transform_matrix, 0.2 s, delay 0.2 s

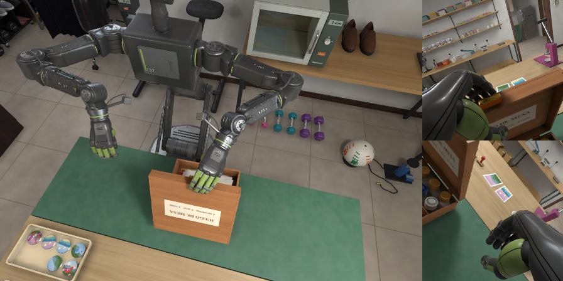R 481 -53 1047, 0 0 -100, 93 37 0, 19, tips 15 30 124, 21 63 125, 4 63 125, -12 64 121, -27 66 110. L 544 279 1101, 39 -37 -84, -91 -3 -41, 54, tips 15 -12 124, 21 -81 125, 4 -81 125, -13 -82 121, -28 -84 109. Base. Camera 861 398 1864, -53 -12 -84, -24 97 1
right matrix: -0.372 0.928 0.003 0.481 0.928 0.372 0.002 -0.053 0.001 0.004 -1.000 1.047; gripper: 0.019; thumb: 0.015 0.030 0.124; index: 0.021 0.063 0.125; middle: 0.004 0.063 0.125; ring: -0.012 0.064 0.121; little: -0.027 0.066 0.110
left matrix: -0.130 -0.911 0.392 0.544 -0.929 -0.026 -0.369 0.279 0.346 -0.412 -0.843 1.101; gripper: 0.054; thumb: 0.015 -0.012 0.124; index: 0.021 -0.081 0.125; middle: 0.004 -0.081 0.125; ring: -0.013 -0.082 0.121; little: -0.028 -0.084 0.109
base: 0.000 0.000 0.000

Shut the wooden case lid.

right middle: 0.004 0.064 0.125; ring: -0.013 0.064 0.121; little: -0.028 0.065 0.110
left matrix: -0.180 -0.857 0.483 0.493 -0.920 -0.028 -0.391 0.278 0.348 -0.515 -0.783 1.074; thumb: 0.015 -0.013 0.124
